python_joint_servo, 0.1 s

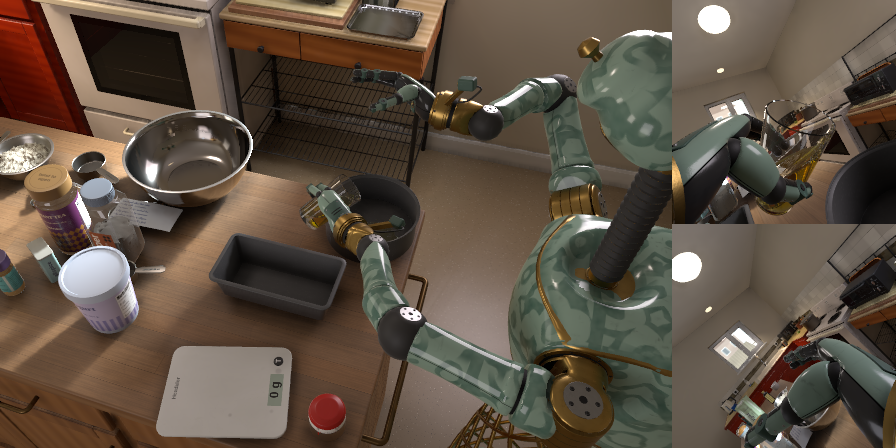R joints 146 67 65 133 33 68 -2, 456 -209 411, 85 52 9, 52 -85 -3, 81, tips 13 -10 103, 18 89 104, 3 90 105. L joints 94 -6 68 66 3 29 -53, 520 -188 145, 37 -59 -72, -73 29 -62, 47, tips 14 -9 105, 17 -69 105, 4 -70 105. Torso joints 727. Camera 265 560 947, 20 -65 -74, -95 -30 0
right.servo_j([2.553, 1.171, 1.138, 2.316, 0.571, 1.192, -0.034])
right.gripper.move(0.081)
right.move_thumb(0.013, -0.010, 0.103)
right.move_index(0.018, 0.089, 0.104)
right.move_middle(0.003, 0.090, 0.105)
left.servo_j([1.643, -0.112, 1.190, 1.160, 0.053, 0.503, -0.925])
left.gripper.move(0.047)
left.move_thumb(0.014, -0.009, 0.105)
left.move_index(0.017, -0.069, 0.105)
left.move_middle(0.004, -0.070, 0.105)
torso.move(0.727)

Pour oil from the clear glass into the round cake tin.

right.servo_j([2.557, 1.168, 1.141, 2.311, 0.579, 1.192, -0.038])
left.servo_j([1.654, 0.009, 1.210, 1.212, 0.100, 0.502, -0.931])
left.gripper.move(0.033)
left.move_thumb(0.016, -0.046, 0.094)
left.move_index(0.017, -0.048, 0.101)
left.move_middle(0.004, -0.054, 0.102)
torso.move(0.725)
